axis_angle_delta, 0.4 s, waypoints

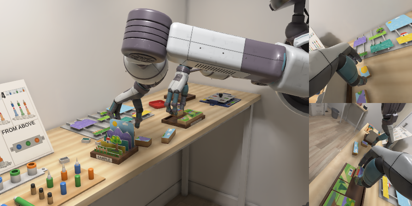R 611 -206 70, 0 0 -100, 25 97 0, 44, tips 22 25 153, 30 90 155, 5 90 154. L 754 26 67, 1 1 -100, -100 -4 -1, 63, tips 21 -16 153, 30 -100 155, 6 -100 154. Base. Camera 150 1229 571, 36 -89 -30, -93 -37 0

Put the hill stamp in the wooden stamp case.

right position: 0.1 -0.3 -0.1; gripper: 3.0; thumb: 0.1 1.1 -0.2; index: 0.0 -0.8 -0.1; middle: 0.0 -0.4 -0.1
left position: 0.0 0.0 -0.5; gripper: 6.3; thumb: 0.0 0.0 0.0
base: 0.0 0.0 0.0
